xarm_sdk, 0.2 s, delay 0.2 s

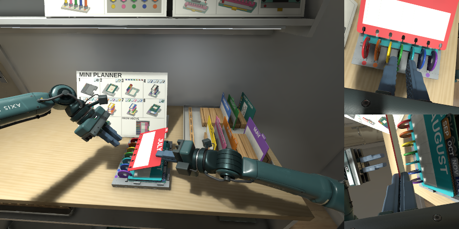R 435 -6 107, 48 82 -31, -6 -32 -95, 1. L 505 145 119, -9 -59 -80, -99 17 -2, 15. Base. Head -6 35. Camera 117 -9 490, 81 -9 -57, -11 -99 0
right.set_servo_cartesian([435.0, -5.6, 106.9, -107.9, -6.1, -28.0])
right.set_gripper_position(5)
left.set_servo_cartesian([505.3, 145.0, 119.0, -178.9, -36.4, -100.2])
left.set_gripper_position(116)
base.move(0.0, 0.0, 0.0)
head.move(-6.0, 35.1)

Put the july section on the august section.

right.set_servo_cartesian([431.7, -2.1, 97.5, -104.8, -4.8, -28.3])
right.set_gripper_position(0)
base.move(0.1, 0.2, 0.0)
head.move(-5.9, 35.1)
